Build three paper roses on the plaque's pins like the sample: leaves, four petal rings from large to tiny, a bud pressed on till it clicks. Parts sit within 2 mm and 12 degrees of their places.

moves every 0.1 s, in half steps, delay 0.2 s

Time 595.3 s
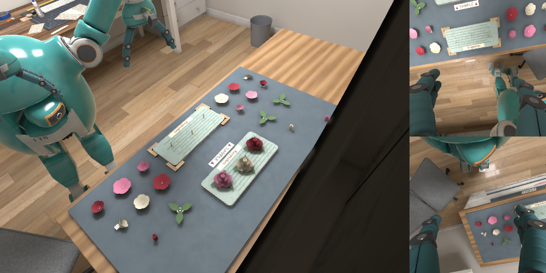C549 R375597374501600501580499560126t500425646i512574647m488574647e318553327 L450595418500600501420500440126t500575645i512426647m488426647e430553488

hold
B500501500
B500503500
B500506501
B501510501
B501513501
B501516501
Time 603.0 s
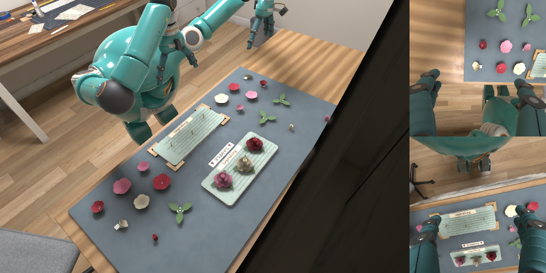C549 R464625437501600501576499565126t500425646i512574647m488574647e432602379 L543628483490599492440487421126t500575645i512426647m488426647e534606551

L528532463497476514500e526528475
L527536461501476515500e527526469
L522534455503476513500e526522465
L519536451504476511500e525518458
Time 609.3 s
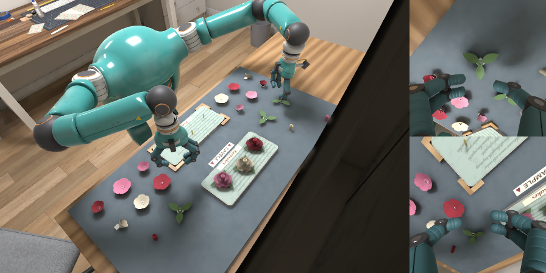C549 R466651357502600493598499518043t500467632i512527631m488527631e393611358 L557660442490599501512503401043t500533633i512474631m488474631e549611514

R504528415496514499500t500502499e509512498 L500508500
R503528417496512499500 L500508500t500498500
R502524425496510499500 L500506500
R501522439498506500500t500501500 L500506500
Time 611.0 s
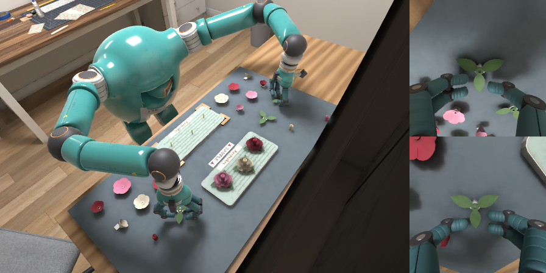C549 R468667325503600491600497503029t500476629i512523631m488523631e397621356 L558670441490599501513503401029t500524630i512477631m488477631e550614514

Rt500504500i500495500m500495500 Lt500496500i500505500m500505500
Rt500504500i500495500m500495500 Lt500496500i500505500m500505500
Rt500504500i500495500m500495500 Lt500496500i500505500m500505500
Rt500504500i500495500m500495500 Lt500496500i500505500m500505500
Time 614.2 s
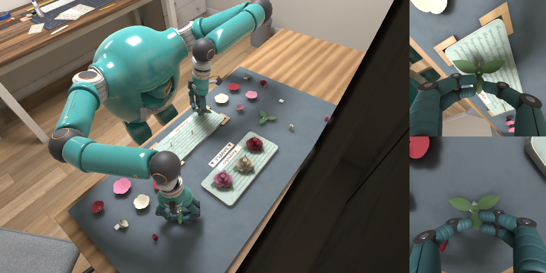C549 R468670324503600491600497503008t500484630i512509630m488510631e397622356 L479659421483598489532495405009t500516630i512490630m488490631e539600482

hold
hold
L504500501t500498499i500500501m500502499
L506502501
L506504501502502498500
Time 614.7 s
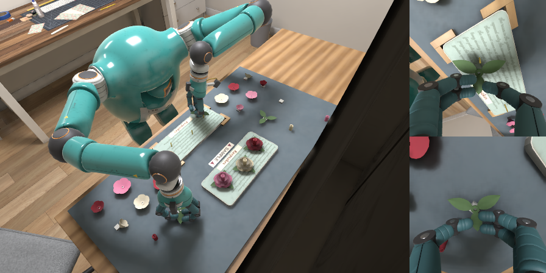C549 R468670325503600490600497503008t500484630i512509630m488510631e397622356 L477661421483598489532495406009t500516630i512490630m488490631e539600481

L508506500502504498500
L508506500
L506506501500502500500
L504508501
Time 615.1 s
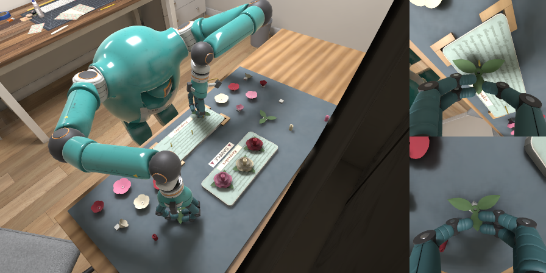C549 R468670325503600490600497503008t500484630i512509630m488510631e397622356 L478662421483598490531496405009t500515630i512490631m488490631e539601481

L502508500500502498500
L500508500
L500510500
L500518500
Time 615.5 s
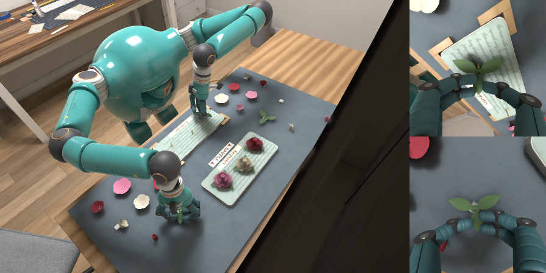C549 R468670325503600491600497503008t500484630i512509630m488510631e397622356 L479664421484598490530496405009t500515630i512490631m488490631e540602481

L500526500
L500524500
L500518500
L500510500i500501499
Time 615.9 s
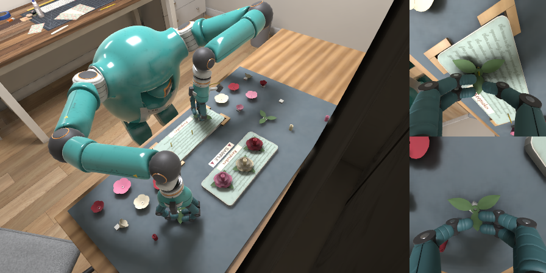C549 R468670325503600490600497503008t500484630i512509630m488510631e397622356 L479667421484598491529496405009t500515630i512490631m488490631e540604481

hold
hold
hold
R500492500 Lt500499500m500501500
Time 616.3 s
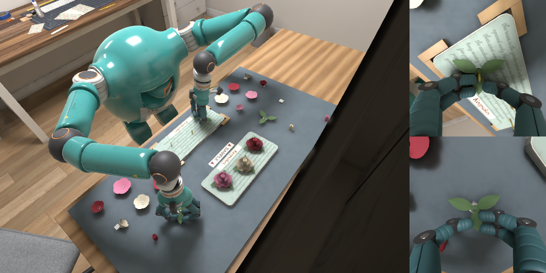C549 R468670325503600491600497503008t500484630i512509630m488510631e397622356 L479670421484598491529496405008t500515630i512490631m488490631e541605480

R500482502 L498500500t500500499i500500501m500500501
R499468506500498500500 L496500499t500502500i500498500m500498500
R497460514500496500500e493476505 L494498499t500503500i500497500m500497500
R497462536500488500500 L492496498t500505500i500495499m500495499
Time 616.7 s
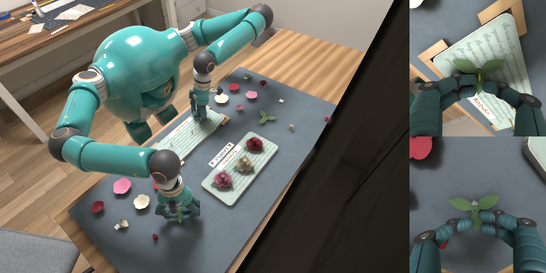C549 R468668325503599490600497503008t500484630i512509630m488510631e397621356 L479670421484598491529496405008t500515630i512490631m488490631e541605480

R495470560500480500500 L490494500t500508501i500489500m500490500
R493480572500476500500 L494486501t500512501i500485500m500486500
R491488574500472500500 L500474500t500508501i500488500m500488500
R491494572500470502500 L511456498500496500500e495478513
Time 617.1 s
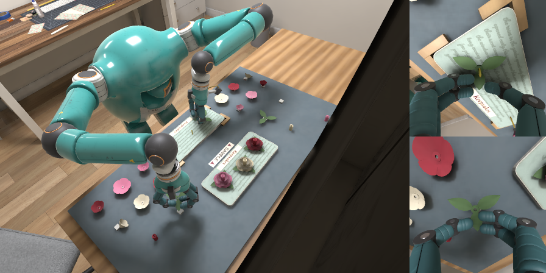C549 R467660332504599490599497512008t500484630i512509630m488510631e394617356 L478669421484598490530496405018t500520630i512485631m488485631e540604479

R494496568500472502500 L525446497502492500500t500501500e497476522
R494494566502472500500 L556458495504486499500t500500499e508488532
R495494564502470500500 L585480493504482499500e516504540
R495494564500470500500 L602496491504476499500e518510541
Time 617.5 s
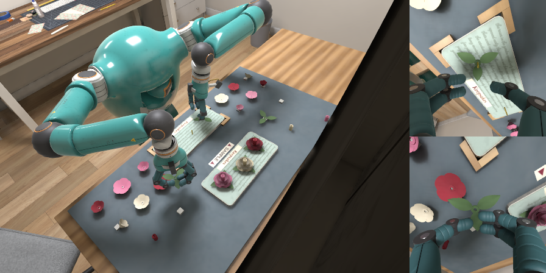C549 R466658348505599490595498532008t500484630i512509630m488510631e390615356 L480661420484598490532496405038t500528631i512474631m488474631e539600482

R493496564500472500500 L608504490507472497500
R492494566500472500500e497486504 L608510490507470497500
R494494568502472502500 L608514490507468497500
R493494572502472502500 L610514490505470497500
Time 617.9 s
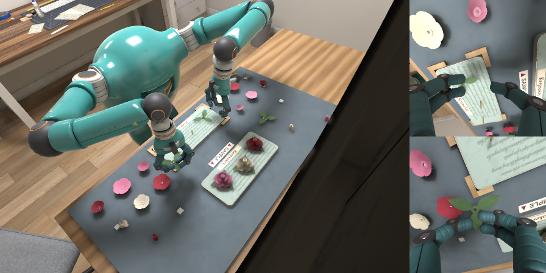C549 R464657362508599491585498552008t500484630i512509630m488510631e388614356 L501658419487599492548499412038t500528630i512473631m488473631e543602490

R493496570500474500500 L608514490505472497500
R493502562500480500500 L600514490505476497500
R496510550502486500500 L588510492505482497500
R497516532502490500500 L562508495502488498500
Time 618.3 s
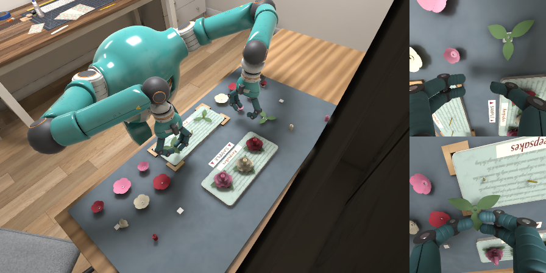C549 R463656377509599492573499568008t500484630i512509630m488510631e389612357 L524661417489599494566502425038t500528630i512473631m488473631e545606494

R499516516500494500500 L540506496500494498500
R499510506 L519504498
hold
hold
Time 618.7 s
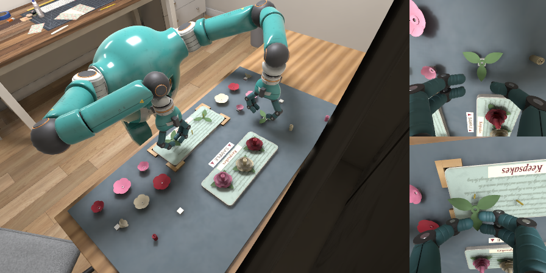C549 R462659385509599493567499574008t500484630i512509630m488510631e390613357 L539663415491599495573503432038t500528630i512473631m488473631e546608493

hold
hold
R498500502 L500514502t500495500i500504500m500504500
R496502501 L500530502t500494500i500505500m500505500
R493504503 L500538502i500505500m500505500
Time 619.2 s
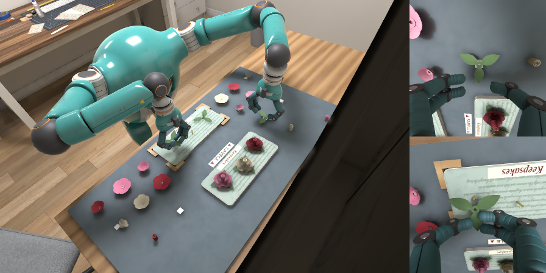C549 R462659385509599493567499574008t500484630i512509630m488510631e391613357 L539663415491599495573503432038t500528630i512473631m488473631e546608493

R493508505500502500500 L500534500i500505500m500505500e502506500
R493508505 L500524500t500498500i500505500m500505500
R495508503 L500510500i500505500m500505500
R498508502498500500500 L500504500t500497500i500505500m500505500
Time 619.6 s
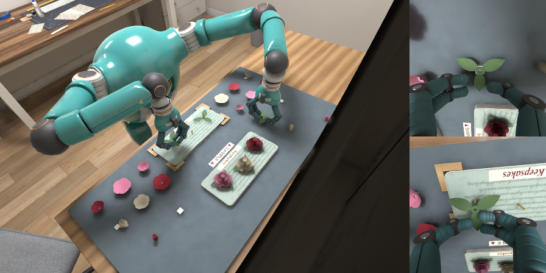C549 R461660386509599493568499574008t500484630i512509630m488510631e390613357 L539670416491599495573503432027t500522630i512478631m488478631e547610493

R498510500 Lt500497500i500505500m500505500
R500510500 L500500500t500496500i500505500m500505500
R500510500 Lt500496500i500505500m500505500
R500518502 Lt500496500i500505500m500505500
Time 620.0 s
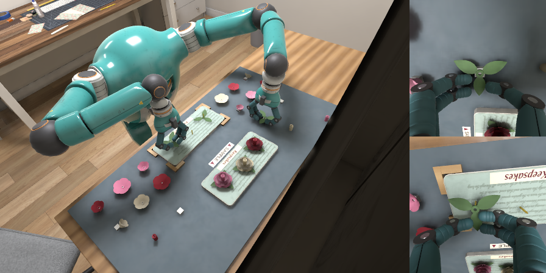C549 R460662386509599492568500574008t500484630i512509630m488510631e389614356 L539672416491599495573503432020t500520630i512483631m488483631e547610493

R500524500 Lt500496500i500505500m500505500
R500522500 Lt500496500i500505500m500505500
R500518500 Lt500500499i500501499m500501499
Lt500499498m500501498
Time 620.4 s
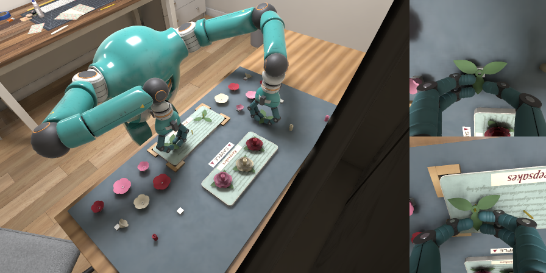C549 R460666386509599492568500573008t500484630i512509630m488510631e389616356 L539672416491599495573503432010t500516630i512489631m488489631e547610493

R500504500
hold
hold
Rm500499500 L500492500
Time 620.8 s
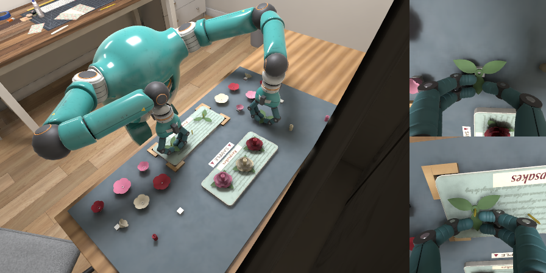C549 R460668386509599492568500573008t500484630i512509630m488510631e389617356 L539672416491599495573503432009t500516629i512490630m488489631e547610493

R502500498t500501500m500499500 L498482500
R505498497t500498500i500502500m500502500 L494468499
R505498497t500497500i500503500m500503500 L484458497500502500500
R507498495t500495500i500505500m500505500e505492503 L461460492500506500500
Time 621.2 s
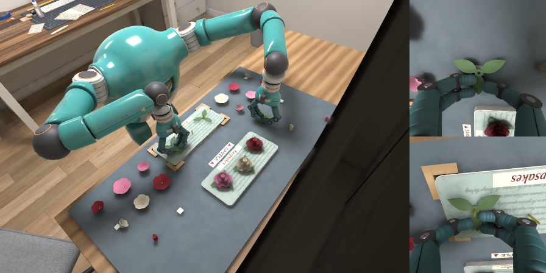C549 R460668386509599492568500573008t500484630i512509630m488510631e389617356 L539670415491599495573503432009t500516629i512490630m488489630e547610493

R507496495t500492500i500510500m500510500 L437470487500510500500
R503486496t500487500i500516500m500515500 L422482484500514500500
R500476498500502500500t500491500i500514500m500513500 L416490482500516500500
R497460495502504500500 L414492482500518500500
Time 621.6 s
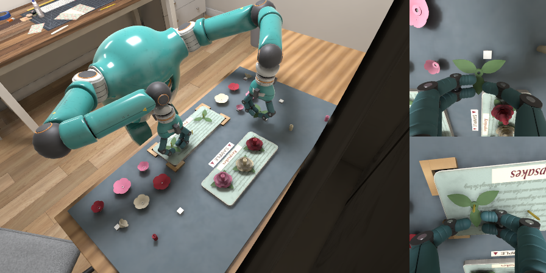C549 R461668385509599492568500573015t500481630i512512630m488514631e390616356 L533663414491599495571503430009t500516629i512490630m488489630e545606491

R488448489502508502500 L414492480498518502500e481484463
R465456470502516502500 L414492480498518502500
R442470453504522501500 L414494482500520502500
R428486442506528501500 L414494482500520500500
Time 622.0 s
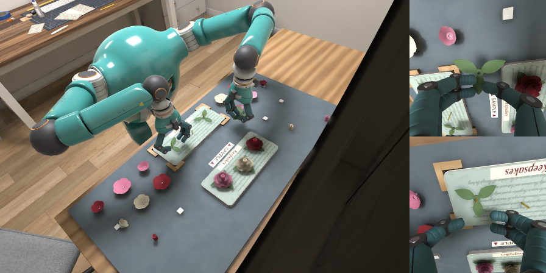C549 R460660384508599492570500571040t500470630i512527630m488527631e389613357 L513660410491599495561502421009t500516629i512490630m488489630e542604484

R425494437505532503500 L414494482498520500500
R425498437505534503500 L414494482498520502500
R427498440508534502500e419498518 L416494482500518502500
R425498439508534502500 L414496480500516502500e459484453
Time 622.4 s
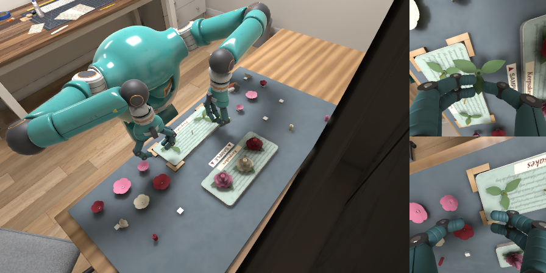C549 R446656372506600495583498556040t500470630i512528630m488528631e372613357 L494659406490599496548501412009t500516629i512490630m488489630e536601474

R423498439505532503500 L416500480498514502500e457488452
R428498442504526503500 L428506485498512500500
R439498448504522503500 L443510488500510500500
R457498462502514502500 L465512493
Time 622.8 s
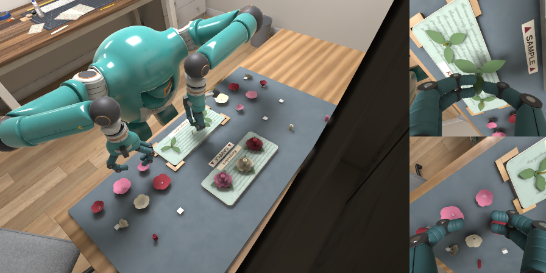C549 R432655361504600499593497536040t500470630i512528630m488528631e355613362 L478658402489599497538501408009t500516629i512490630m488489630e528599464

R474500478500506502500 L482514496500502502500
R488500491 L494510499
R496500497500500500500
hold
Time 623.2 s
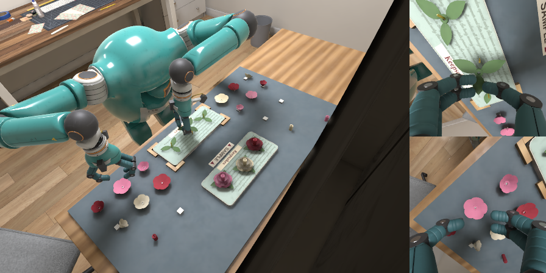C549 R420655351503600500597497523040t500470630i512528630m488528631e347613365 L467660400489599497532501405009t500516629i512490630m488489630e523600458

hold
hold
Rt500496506i500506506m500506506
Rt500485513i500520514m500520514
Rt500465516i500536516m500536516
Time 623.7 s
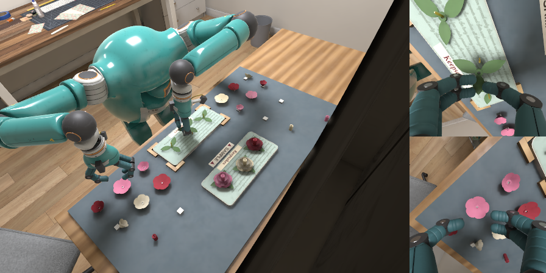C549 R419655351503600500597497523041t500470630i512528631m488528631e347613365 L467661400488599497532501405009t500516629i512490630m488489630e523600458

Rt500465511i500539510m500539510
Rt500469503
Ri500513500m500513499
hold
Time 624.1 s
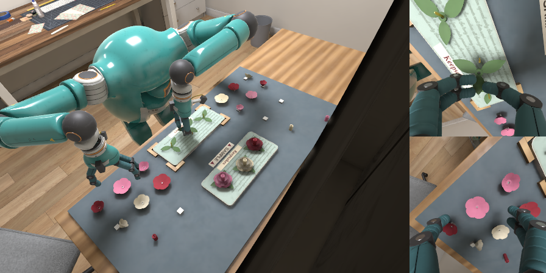C549 R419655351503600500597497523103t500441647i512561647m488561648e347613365 L467661400488599497532501405009t500516629i512490630m488489630e523600458

Ri500501500
Rt500504500i500496500m500496500
Rt500512500i500488500m500488500 L502502500500502498500
R500502500t500512500 L504502501
Rt500510499i500490499m500490499 L508504502500502500500
R500504500t500507499i500490499m500490499 L509508504500504500500
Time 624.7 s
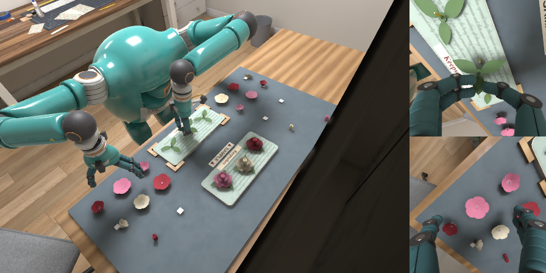C549 R419655351503600500597497523122t500430646i512569647m488569647e347613365 L467661400489599497532501405009t500516629i512490630m488489630e523600458

R500504500t500506500i500489500m500489500 L507510504
R500506500t500506500i500488500m500488500 L506510501500502500500
R500508500t500506500i500490500m500494500 L504510501
R500508500t500507500i500495500m500495500 L502508500
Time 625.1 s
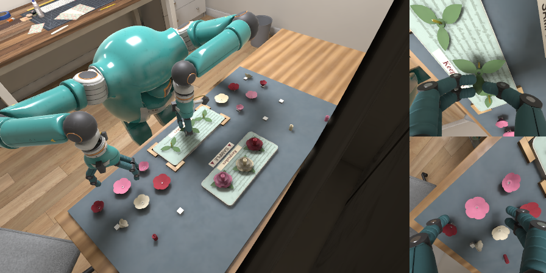C549 R419656351503600500597497523100t500440645i512557647m488557646e347614365 L468662401489599497530501405009t500516629i512490630m488489630e524601459

R500508500t500508500i500496500m500496500 L500508500
R500508500t500499500i500499500m500498500 L500510500
R500508500t500498500i500496500m500497500 L500520500
R500506500t500503500i500499500 L500526500
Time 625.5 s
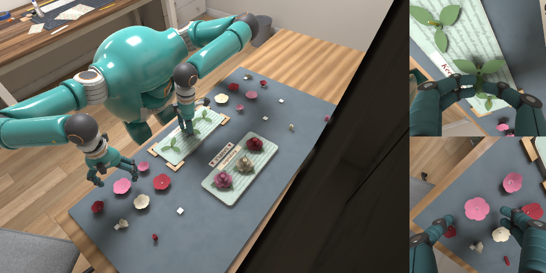C549 R419657351503600500597497523081t500449646i512547647m488548647e346614365 L469664401489599497529501404009t500516629i512490630m488489630e525602459

R500506500t500506500m500499500 L498524500
Rt500504500i500499500m500498500 L500518500
R500502500t500502500m500498500 L500512500
R500502500m500499500
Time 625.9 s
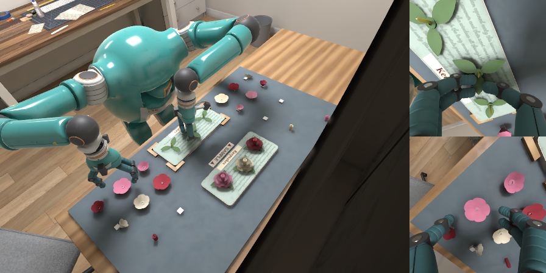C549 R419659351503600500597497523077t500451646i512545647m488545647e346614365 L469669401489599497529501404009t500516629i512490630m488489630e525604458

Rt500502500i500501500m500501500
Rm500501500
Rt500501500
hold
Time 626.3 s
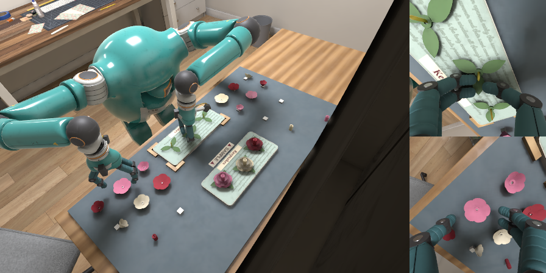C549 R419659351503600500597497523074t500454646i512545647m488545647e346614365 L469670401489599497529501404009t500516629i512490630m488489630e526605457

R500502500t500504500i500496500m500496500 Lt500500501
R500512500t500505500i500495500m500495500 Lt500500501
R500522502m500495500 L498498500t500501500i500499500m500499500
R498528502t500505500i500495500m500495500 L496498501t500502499i500497500m500497500
R498528500t500505500i500495500m500495500 L494500501t500504499i500496500m500496500
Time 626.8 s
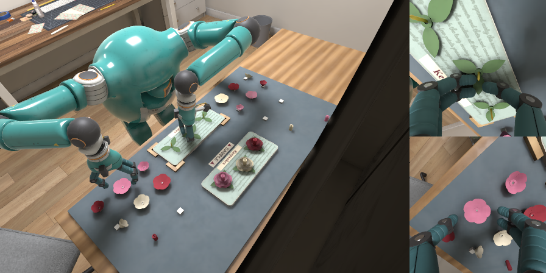C549 R419661351503600500597497523067t500457646i512542647m488541647e346614365 L469670401489599497529501404009t500516630i512490630m488490630e526605458

R500518500t500505500i500495500m500495500 L492500498t500506500i500492500m500492500
R502508500t500505500i500495500m500495500 L492496498t500513500i500485500m500485500
Rt500505500i500495500m500495500 L494484499t500510500i500486500
Rt500505500i500495500m500495500 L498472500500502500500t500507500
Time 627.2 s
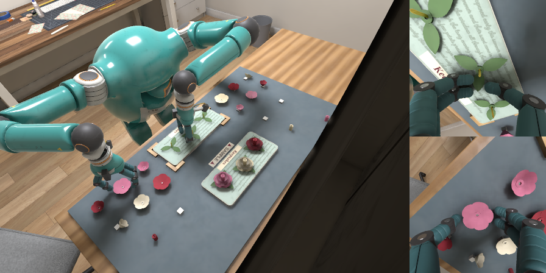C549 R419666351503600500597497523057t500462646i512536647m488536647e345615365 L467670401489599497529501404019t500520629i512485630m488484630e525605457

Rt500505500i500495500m500495500 L505458505500504500500
Rt500501500i500495500m500495500 L513448515500506498500t500501501
Rt500502500i500498500m500499500 L531456539501510496500
L546472565501514496500e539482559
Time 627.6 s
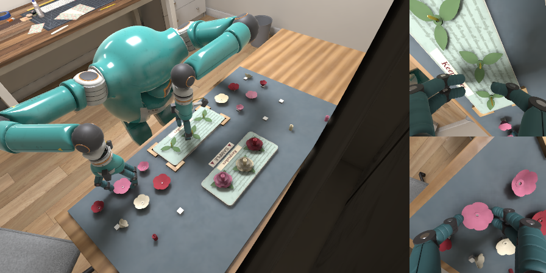C549 R419666351503600500597497523049t500466646i512532647m488532647e345615365 L468663401489599497528501404039t500529629i512473630m488473630e524602458

Rt500503499i500500499 L559486580501518496500e548488573
L562496583503520495500e549496578
L564500585504522493500
Rt500503500i500498500m500498500 L564500585504524493500
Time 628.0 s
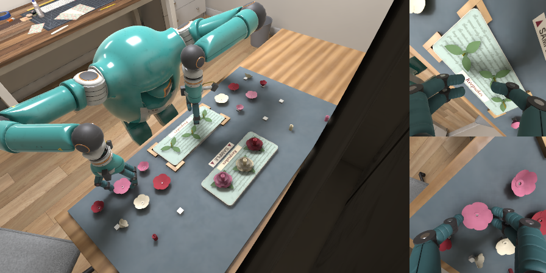C549 R419666351503600500597497523049t500466646i512532647m488532647e345615365 L478657416492600499517500401040t500530630i512472630m488473630e532598470

L564500585504522493500
L562500585503520495500
L557498577501518494500e524508591
L551498568501514494500e515506583
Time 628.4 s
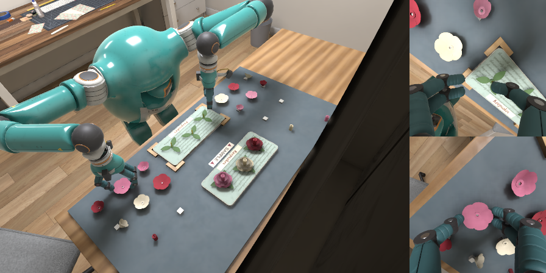C549 R419666351503600500597497523048t500467646i512532646m488532647e345615365 L491657432497600501502501400040t500529630i512472630m488473630e541600488

L537500549503508496500e510506561
L522500529502504498500
L510500512
L503500505
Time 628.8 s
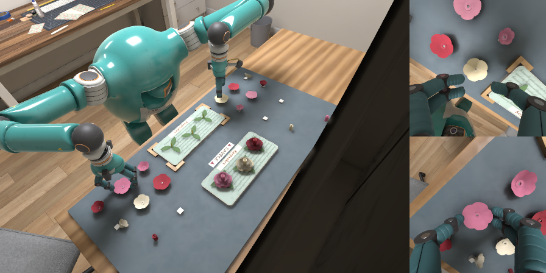C549 R419666351503600500597497523048t500467646i512532647m488532647e345615365 L501657446500600502492502400040t500529630i512472630m488473630e545602505

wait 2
Li500500501m500499501
Lt500505505i500494506m500494506
Lt500514512i500480514m500480514
Lt500535516i500465516m500465516
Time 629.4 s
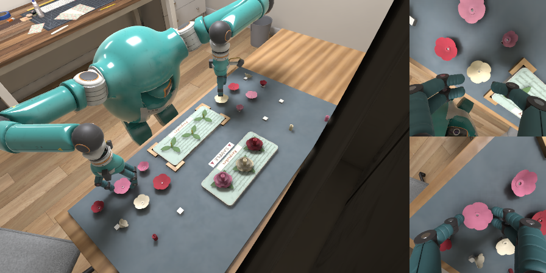C549 R419666351503600500597497523047t500468646i512532647m488532647e345615365 L503657448500600503491503400040t500529630i512472630m488473630e546602508

Lt500535512i500461510m500461510
Lt500531504
Lm500486499
Li500496500
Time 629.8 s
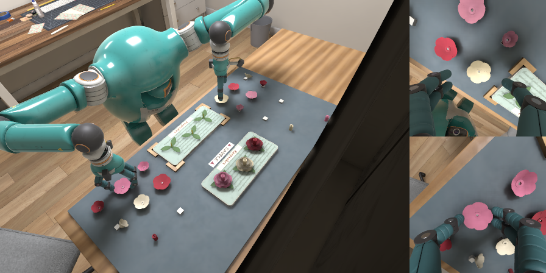C549 R419666351503600500597497523047t500468646i512532647m488532647e345615365 L503657448500600503491503400088t500552645i512446646m488447646e546602508

Li500499500m500499500
Ri500498500m500497499 Lt500496499i500505500m500505500
R500492500 Lt500488500i500512500m500513501
R504484503 Li500511500m500512500
R514474511 L500502500t500490500i500511500m500511500
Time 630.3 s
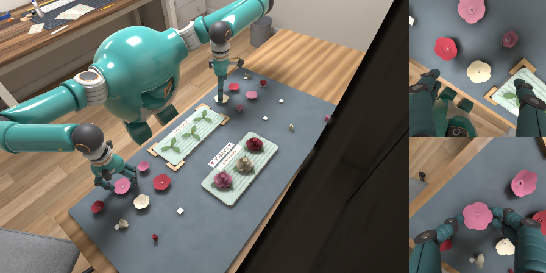C549 R419666351503600500597497523047t500468646i512532647m488532647e345615365 L503657448500600503491503400126t500574646i512426647m488426646e546602508

R528468522 L500504500t500493500i500511500m500511500
R544472536 L500506500t500494500i500511500m500511500
R557480549e551490480 L500506500t500495500i500511500m500511500
R564488554e559488480 L500508500t500494500i500510500m500509500
